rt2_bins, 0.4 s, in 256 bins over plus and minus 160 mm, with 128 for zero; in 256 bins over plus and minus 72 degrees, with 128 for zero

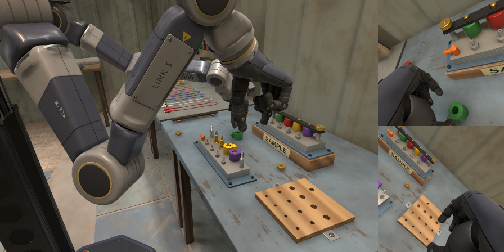R 439 -354 252, 0 0 -100, 99 17 0, 22, tips 15 21 124, 15 73 125, 7 44 74, -10 40 66, -21 39 59. L 629 13 71, 0 0 -100, -88 -47 0, 27, tips 15 -18 124, 15 -76 125, 6 -43 74, -10 -40 66, -21 -40 59. Base. Camera 204 -688 425, 28 87 -41, 94 -33 -5

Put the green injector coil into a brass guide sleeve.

0 128 128 128 128 128 128 195 128 128 128 128 128 128 128 128 128 128 128 128 128 128 128 128 128 123 128 128 128 183 128 128 128 128 128 128 128 128 128 128 128 128 128 128 128 128 128 128
